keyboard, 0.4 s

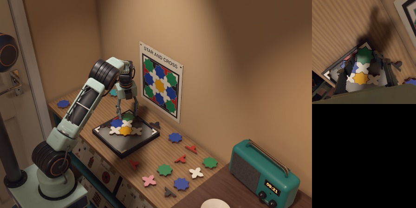R -140 1191 1426, 0 100 0, 94 0 34, 71. Base. Camera 1241, 0 62 78, 100 0 0

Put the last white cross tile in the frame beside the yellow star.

> d7 r14 s8 x1
